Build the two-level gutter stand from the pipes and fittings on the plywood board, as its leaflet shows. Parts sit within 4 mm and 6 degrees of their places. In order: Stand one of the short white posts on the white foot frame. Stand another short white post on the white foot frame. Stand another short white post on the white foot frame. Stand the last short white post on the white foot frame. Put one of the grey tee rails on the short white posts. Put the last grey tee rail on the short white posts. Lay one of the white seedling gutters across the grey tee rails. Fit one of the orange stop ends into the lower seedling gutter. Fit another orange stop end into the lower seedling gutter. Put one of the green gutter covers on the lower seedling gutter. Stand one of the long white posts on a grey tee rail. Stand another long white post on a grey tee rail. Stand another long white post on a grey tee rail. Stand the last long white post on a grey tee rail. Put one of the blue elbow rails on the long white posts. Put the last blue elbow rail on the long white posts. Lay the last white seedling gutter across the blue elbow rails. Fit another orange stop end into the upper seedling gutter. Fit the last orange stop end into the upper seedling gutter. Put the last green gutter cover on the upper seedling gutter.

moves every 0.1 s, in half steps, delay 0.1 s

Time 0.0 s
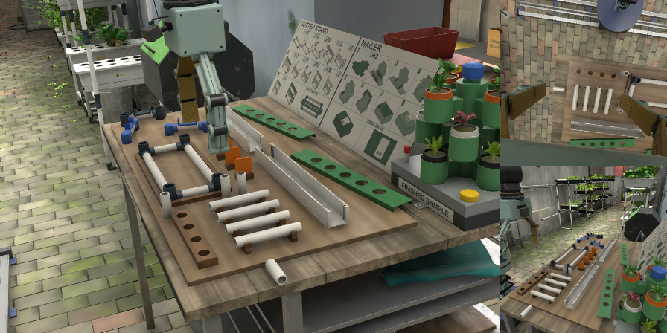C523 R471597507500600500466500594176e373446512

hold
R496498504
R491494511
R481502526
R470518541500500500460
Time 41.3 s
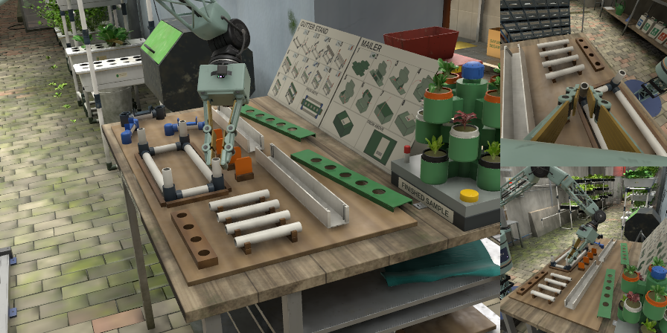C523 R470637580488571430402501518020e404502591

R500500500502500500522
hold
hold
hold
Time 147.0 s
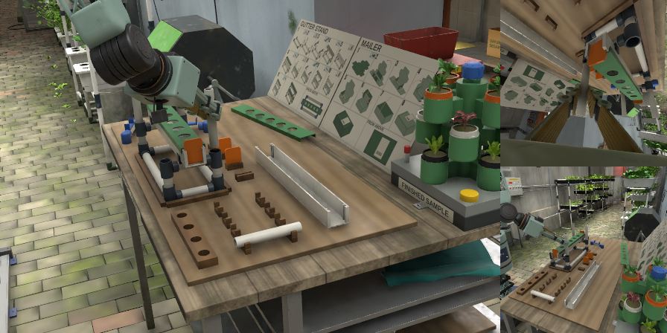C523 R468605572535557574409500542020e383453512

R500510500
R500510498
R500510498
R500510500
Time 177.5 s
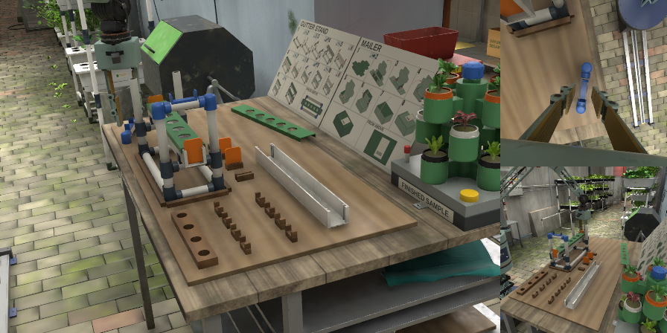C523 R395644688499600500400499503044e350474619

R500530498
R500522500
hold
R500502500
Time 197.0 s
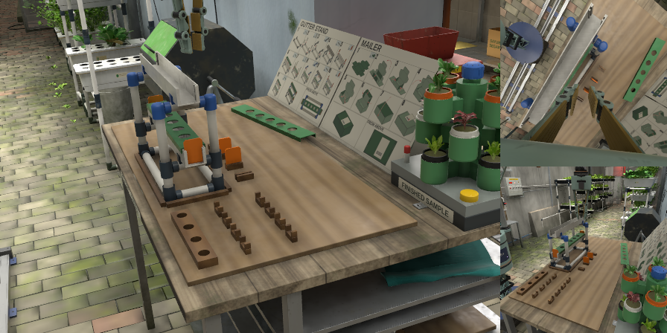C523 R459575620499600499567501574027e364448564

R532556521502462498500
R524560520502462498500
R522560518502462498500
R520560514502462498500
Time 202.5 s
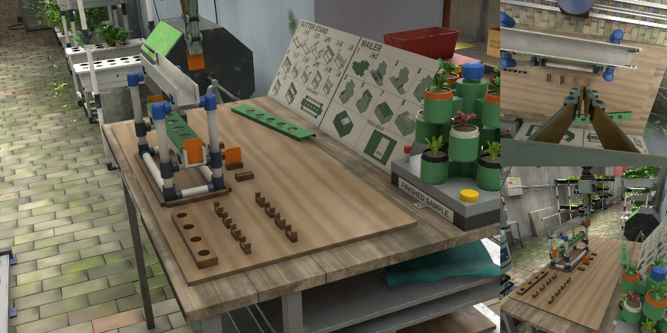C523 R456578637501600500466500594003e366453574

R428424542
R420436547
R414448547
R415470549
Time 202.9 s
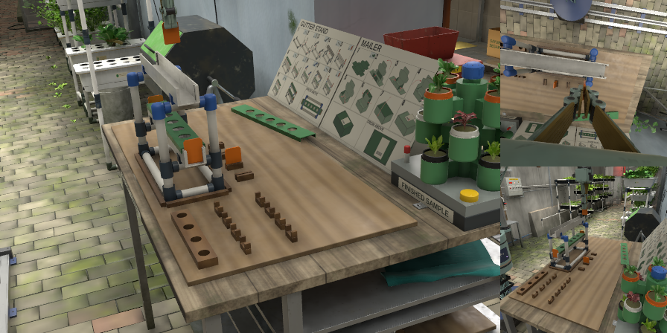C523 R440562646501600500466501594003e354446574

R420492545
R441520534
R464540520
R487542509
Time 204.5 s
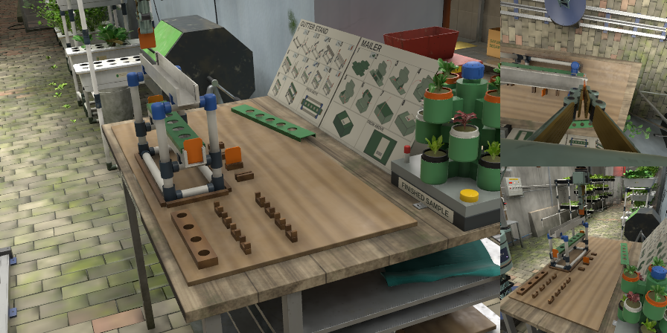C523 R425568655500600500466500594003e345443577

R500510500
R500510500
R500510500
R500510500
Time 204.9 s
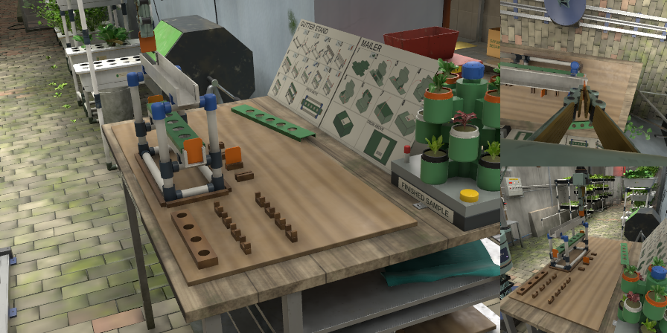C523 R425570655500600500466500594003e346444578

R500510500
R500512500
R500510500
R500510500
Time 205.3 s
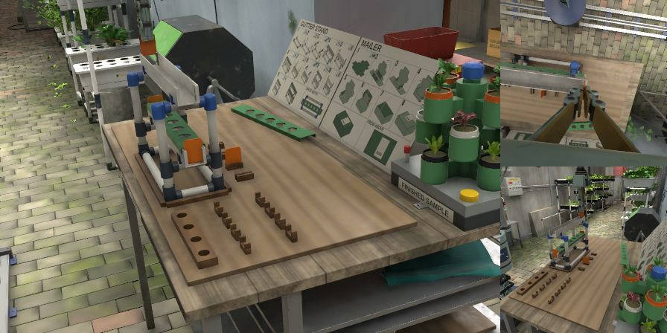C523 R425572655500600500466500594003e346444578

R500510500
R500512500
R500512500
R500510500
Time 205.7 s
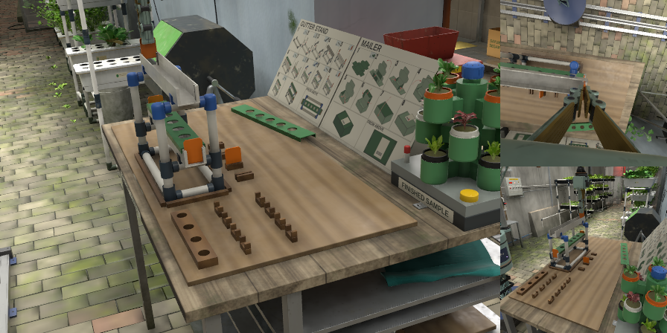C523 R425575655500600500466500594003e347445579

R500510500
R500510500
R500510500
R500510500
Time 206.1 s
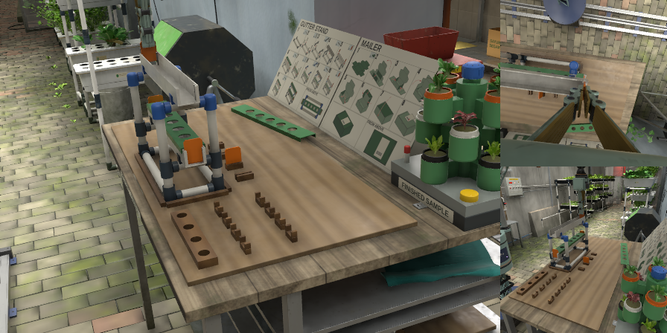C523 R425577655500600500466500594003e347445579

R500510500
R500510500
R500506500
R500504500
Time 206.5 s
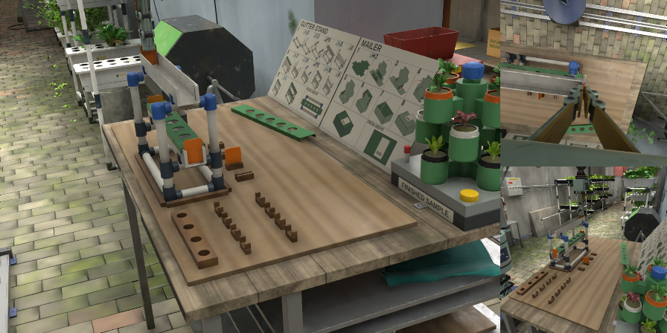C523 R425579655500600500466500594003e348446580

hold
hold
R500500500500500500522
hold
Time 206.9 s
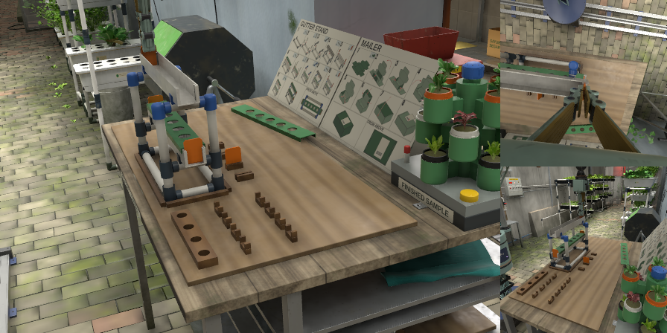C523 R425580655500600500466500594003e348446580

hold
hold
hold
hold
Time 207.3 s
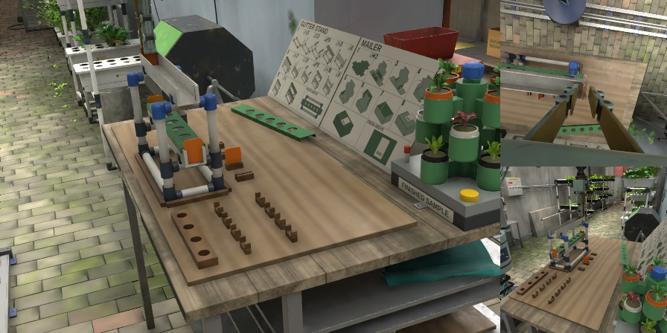C523 R425580655500600500466500594028e348446580

R500498500
R500488500
R500476500
R504462496
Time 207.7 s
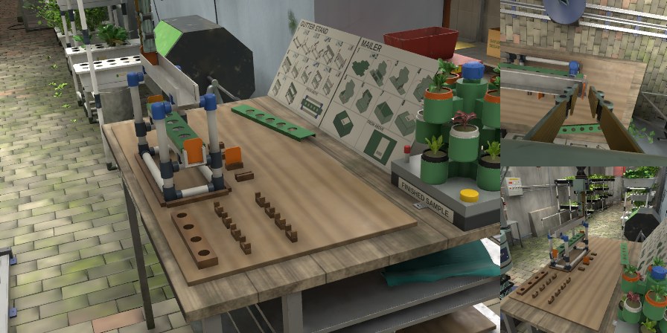C523 R425578655500600500466500594028e348446580

R511458491
R531470473
R552492456
R570516442
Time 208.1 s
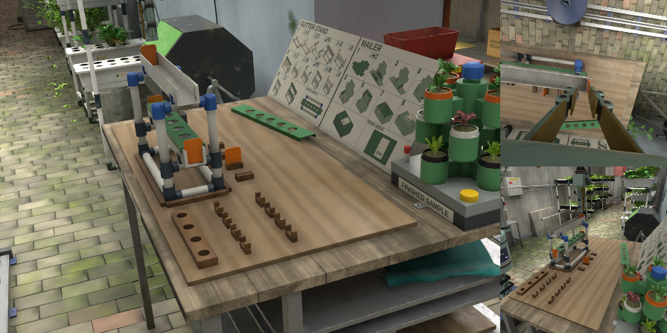C523 R429571651500600500466500594028e347444577

R576532438
R576544436
R574548436
R572554438
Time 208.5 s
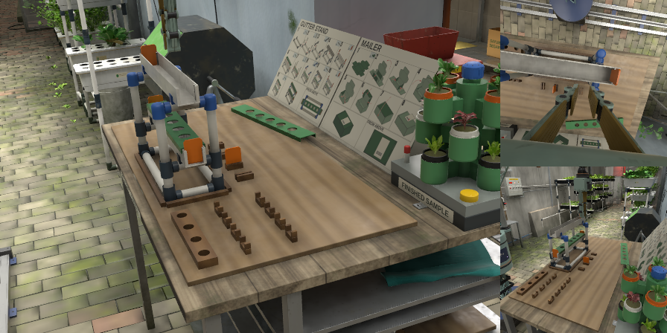C523 R445578638499600500466499594028e357447573

R570560440
R567566445
R565568445
R563574449
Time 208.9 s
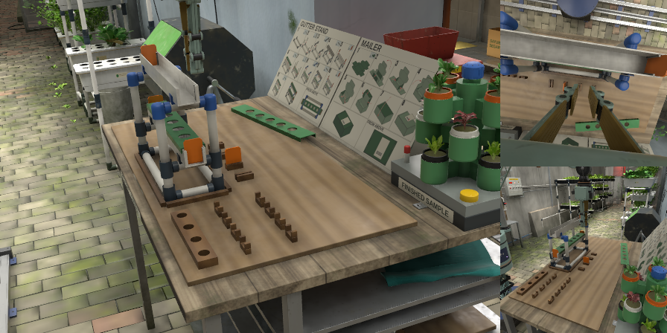C523 R459591626498600500466499594028e369454570

R559578450
R554584456
R548586459
R541590466
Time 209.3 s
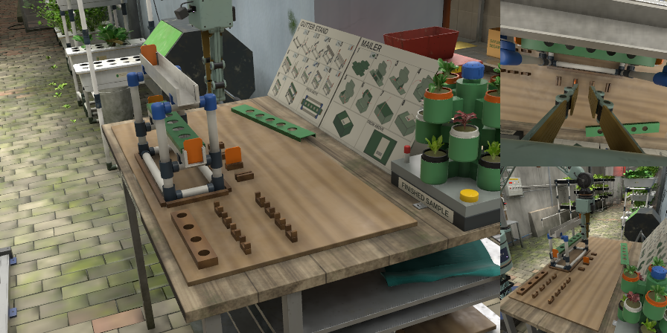C523 R472608615498600500466499594028e381462568

R531590473
R520582484
R511568491
R504546498
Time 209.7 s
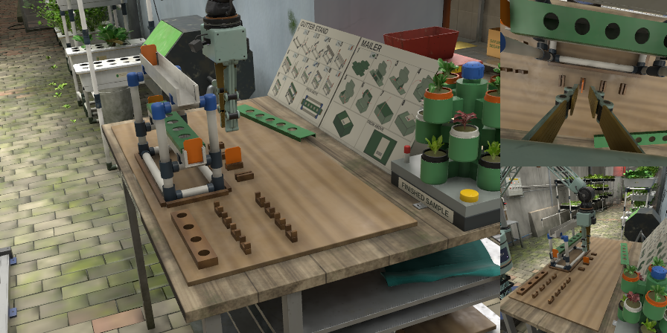C523 R478626610498600500466500594028e392472569

R502528500
R500512500
hold
hold
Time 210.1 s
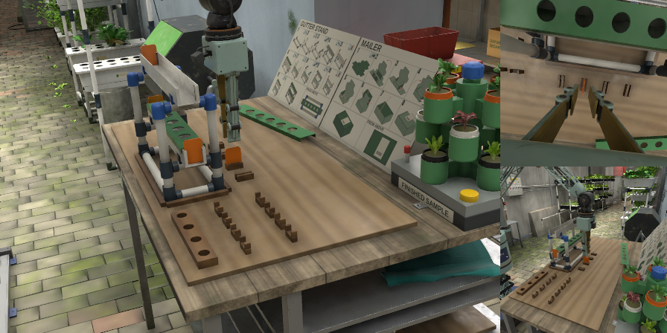C523 R478631610499600500466500594028e394475570

hold
hold
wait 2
R500512500
R500528500
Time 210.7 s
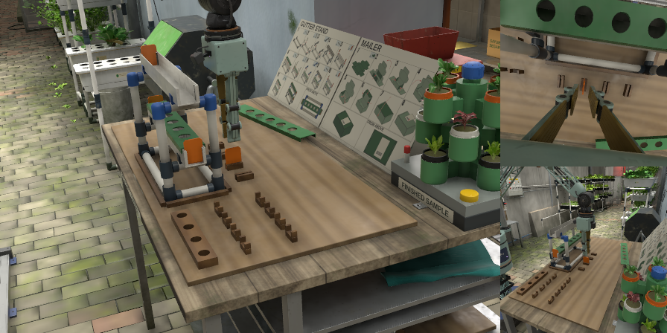C523 R478631610500600500466500594028e394475570

R500542500
R500544500
R500534500
R500522500
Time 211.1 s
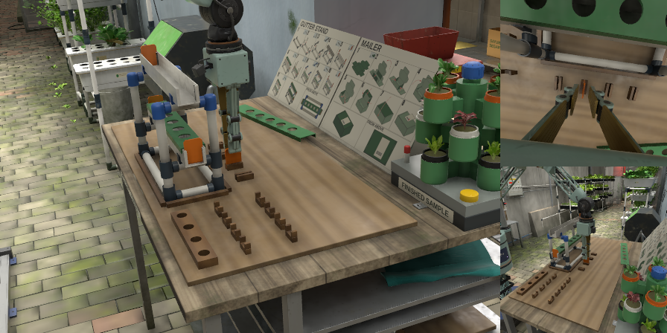C523 R478640610499600500466500594028e397479571

R498510500
hold
R500500500
R500500500500500500472
hold
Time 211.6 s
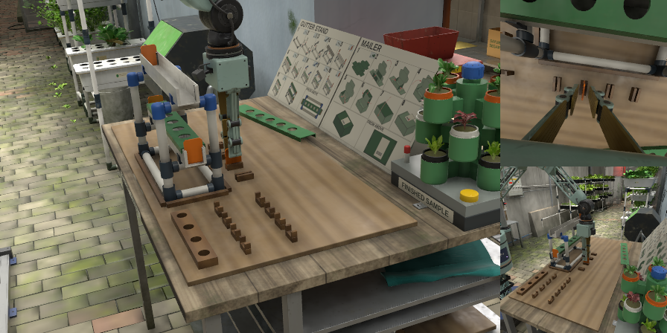C523 R478642610500600500466500594028e398480572

hold
hold
hold
hold
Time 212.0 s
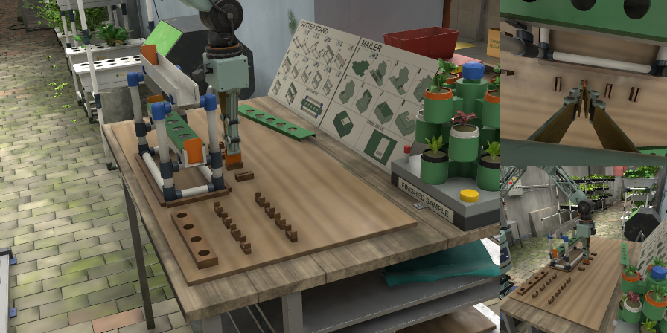C523 R478642610500600500466500594003e398480572

R500498500
R500488500
R500472500
R500446498
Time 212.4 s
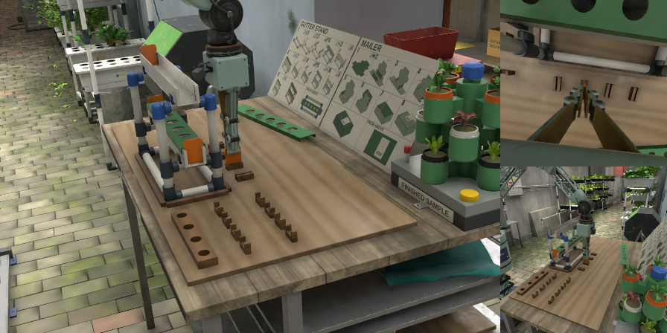C523 R478640610500600500466500594003e397479571

R500424496
R497402494
R495394492
R495390486
